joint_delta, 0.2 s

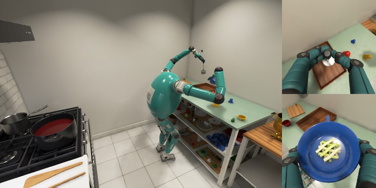R joints 68 70 -9 119 91 -78 102, 497 -161 305, 49 59 -64, 76 -65 -1, 123, tips 0 -74 145, 12 68 146, -12 64 147. L joints 111 77 -48 86 -87 79 -76, 616 248 438, 67 -32 -67, -43 -90 0, 4, tips 0 10 144, 12 -7 145, -12 -16 146. Torso joints 443. Base. Camera -589 -1359 795, 18 90 -40, 98 -21 -4

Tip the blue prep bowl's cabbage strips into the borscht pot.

R498501502500501501499485t500524506i500470504m500468502 L501499500501499500501496t500479488i500509496m500526487 B501496486
